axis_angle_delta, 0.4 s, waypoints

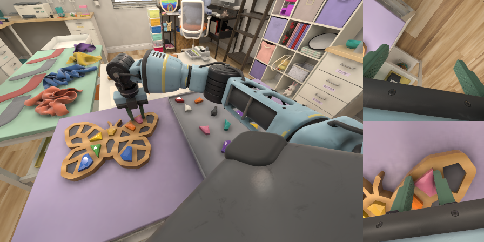R 626 -199 35, 1 0 -100, -43 -90 0, 34. L 413 335 286, 0 0 -100, 0 100 0, 110. Base. Head -43 46. Camera 198 -55 431, 51 -47 -72, -68 -73 0

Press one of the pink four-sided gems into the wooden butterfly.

right position: 0.1 0.0 0.2; rotation: -0.67 0.72 0.18 0.3; gripper: 2.5
left position: 0.0 0.0 0.0
base: 0.0 0.0 0.0
head: 0.1 0.0
